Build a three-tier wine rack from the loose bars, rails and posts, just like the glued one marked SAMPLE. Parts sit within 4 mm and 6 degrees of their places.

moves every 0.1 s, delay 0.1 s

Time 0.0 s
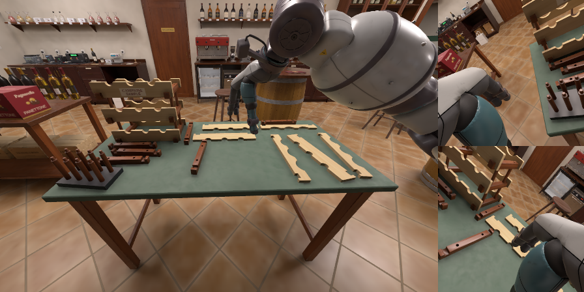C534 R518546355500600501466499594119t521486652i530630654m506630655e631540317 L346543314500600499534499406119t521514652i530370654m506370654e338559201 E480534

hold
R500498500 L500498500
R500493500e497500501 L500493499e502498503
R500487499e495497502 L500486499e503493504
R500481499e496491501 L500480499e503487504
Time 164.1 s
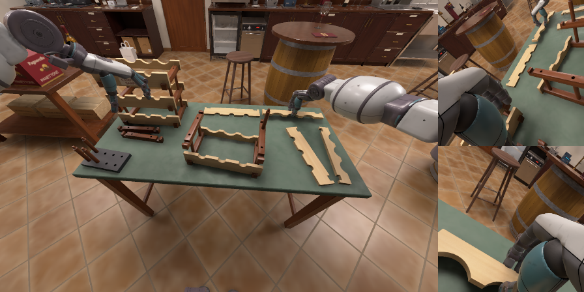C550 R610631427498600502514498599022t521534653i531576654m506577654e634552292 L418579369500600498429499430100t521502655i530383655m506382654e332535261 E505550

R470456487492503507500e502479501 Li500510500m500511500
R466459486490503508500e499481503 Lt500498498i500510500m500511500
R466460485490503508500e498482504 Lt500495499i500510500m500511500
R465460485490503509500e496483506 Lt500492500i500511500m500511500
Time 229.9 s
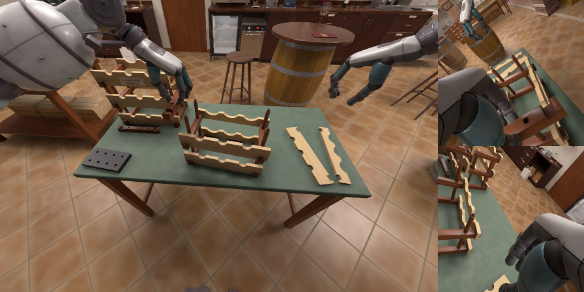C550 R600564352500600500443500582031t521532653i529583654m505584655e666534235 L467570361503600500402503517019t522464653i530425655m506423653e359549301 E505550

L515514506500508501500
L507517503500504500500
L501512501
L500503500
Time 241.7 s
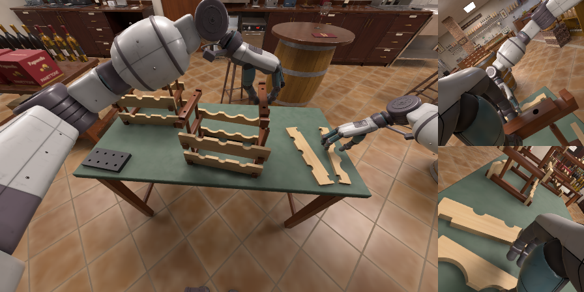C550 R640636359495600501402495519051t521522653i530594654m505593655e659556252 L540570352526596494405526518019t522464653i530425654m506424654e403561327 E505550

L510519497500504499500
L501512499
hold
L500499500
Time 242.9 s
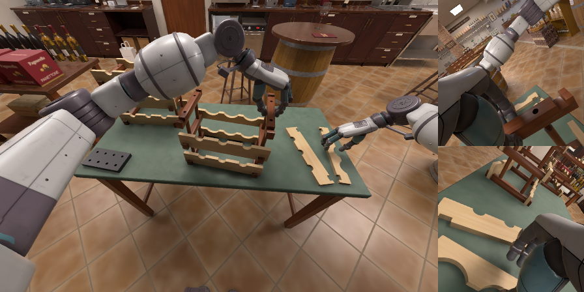C550 R640636359495600501402495519051t521522653i530594654m505593655e659556252 L544578351522598496405522523019t522464653i530425654m506424654e407562328 E505550

hold
hold
L500501500
L500502499
L500505499
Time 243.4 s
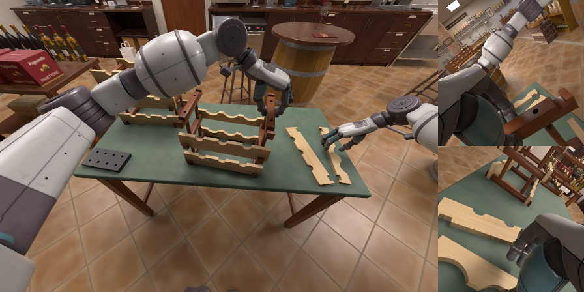C550 R640636359495600501402495519051t521522653i530594654m505593655e659556252 L544578351521598497405521523019t522464653i530425654m506424654e407562328 E505550

L500507500
L500510500
L500510500
L499507500
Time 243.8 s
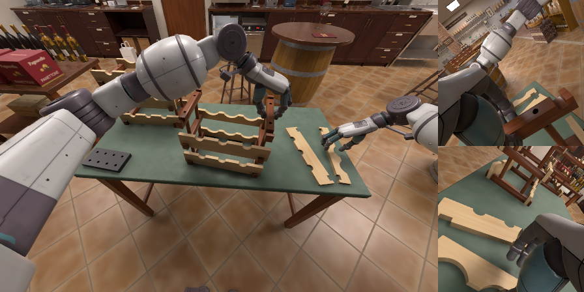C550 R640636359495600501402495519051t521522653i530594654m505593655e659556252 L544582350521598497405521523019t522464653i530425654m506424654e406564328 E505550

hold
L500501500
hold
R500501500t500503500i500499500m501498499 Lt502482495i499510497m500505498
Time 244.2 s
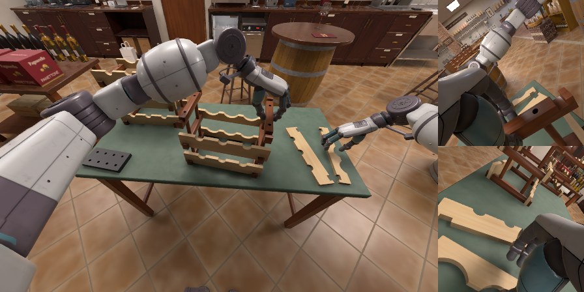C550 R640636359495600501402495519051t521522653i530594654m505593655e659556252 L544582351521598497405521523019t522464653i530425654m506424654e406564328 E505550

R500504501t500506500i500496500m501494499 Lt501494499i500504499m500502499
R499508501m500495500 Lt500501500i500499500m500499500
R499510501t500504500i500496500m500496500 L500500500
R500511500t500503500i500496500m500496500 Li500499500m500499500
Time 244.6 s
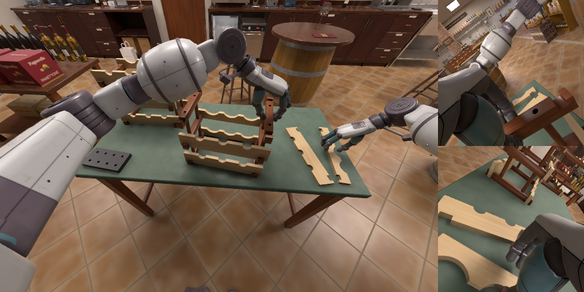C550 R640639359495600501402495519040t521528653i530590654m506588654e659557253 L544582350521598497405521523023t522466653i530423655m506423655e406564328 E505550

R500510500t500503500i500496500m500495500 Lt500501500m500499500
R499509500t500503500i500496500 L500499500t500503500i500497500m500497500
Rt500503500i500496500m500496500 L500492500t500507500i500491500m500492500
R499504500t500503500i500496500m500496500 L499483501500499500500t500509500i500488500m500489500
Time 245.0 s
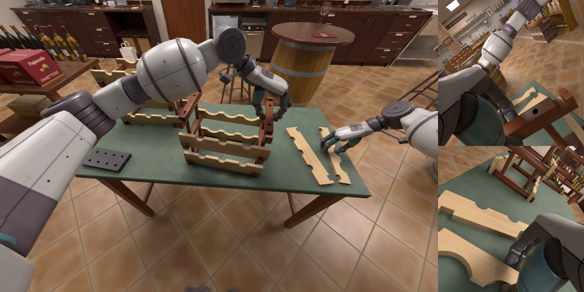C550 R640642359496600501402495519033t521530653i530585654m506583654e659559253 L544581350521598497405521523030t521469653i530420655m506419655e406564328 E505550

Rt500504500i500496500m500496500 L496473505501495500500t500506500m500491500e493481502
Rt500505500i500496500m500496500 L491468509503490500500t500502500
Ri500496500m500495500 L486466513505486499500t500499500
R499504500t500506500i500496500m500501500 L483469514506484499500
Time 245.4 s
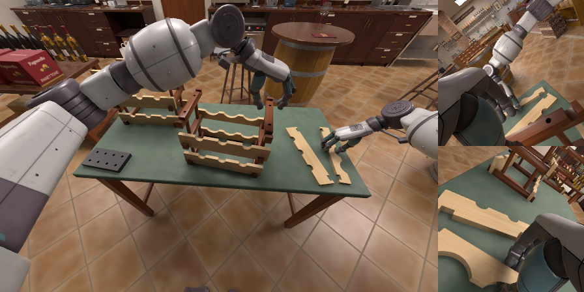C550 R640641359496600501402496519027t522532654i530580654m506578655e659558253 L541568354521598504403521511044t521475653i530411655m506410655e401555328 E505550

Rt500501500i500496500m500501500 L483472515506483499500
Rt500503500i500501500m500499500 L484473515506484499500
Rt501513497i500494498m500495499 L484475515506484500500e482477494
Rt502523493i500488496m500492497 L484475515507483500500e483476494
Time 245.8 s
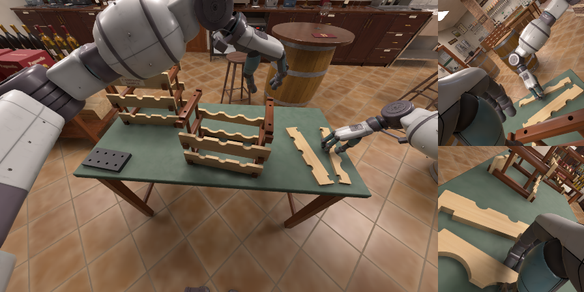C550 R640641359496600501402496519026t522532654i530578654m506578655e659558253 L534557361519597517403521489043t521474653i530411655m506410655e393546326 E505550

Rt503531490i499483494m500490496 L484475515507483499500
Rt502529491i499483494 L484475515506483499500
Rm501490496 L484474515506483500500
L485474514507484500500
